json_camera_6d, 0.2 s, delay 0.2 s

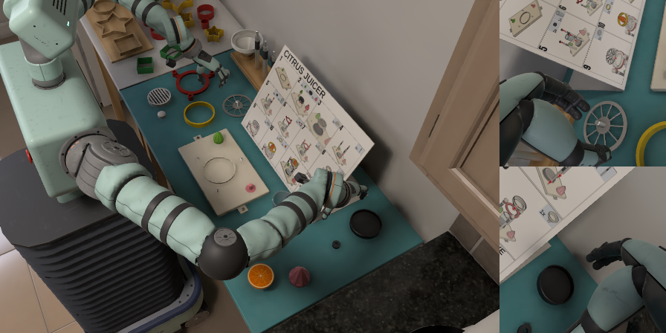R 229 96 1210, -1 59 81, 82 -46 34, 81, tips 13 -18 100, 18 95 101, 3 95 102. L -118 -259 1518, 1 59 81, -99 -13 11, 43, tips 12 -12 105, 17 -67 105, 3 -67 105. Base. Camera 1999, -1 -59 -81
{"right": {"position": [0.229, 0.096, 1.210], "rotation": [-0.576, -0.664, 0.477, 0.817, -0.462, 0.344], "gripper": 0.081, "thumb": [0.013, -0.018, 0.100], "index": [0.018, 0.095, 0.101], "middle": [0.003, 0.095, 0.102]}, "left": {"position": [-0.118, -0.259, 1.518], "rotation": [-0.167, 0.799, -0.577, -0.986, -0.128, 0.108], "gripper": 0.043, "thumb": [0.012, -0.012, 0.105], "index": [0.017, -0.067, 0.105], "middle": [0.003, -0.067, 0.105]}, "base": [0.000, 0.000, 0.000]}

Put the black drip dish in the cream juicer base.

{"right": {"position": [0.294, 0.117, 1.283], "rotation": [-0.610, -0.637, 0.471, 0.792, -0.498, 0.352], "gripper": 0.081, "thumb": [0.012, -0.017, 0.100], "index": [0.018, 0.096, 0.100], "middle": [0.003, 0.096, 0.101]}, "left": {"position": [-0.119, -0.272, 1.522], "rotation": [-0.194, 0.793, -0.577, -0.981, -0.151, 0.122], "gripper": 0.043, "thumb": [0.013, -0.011, 0.105], "index": [0.017, -0.068, 0.106], "middle": [0.003, -0.067, 0.105]}, "base": [0.000, 0.000, 0.000]}
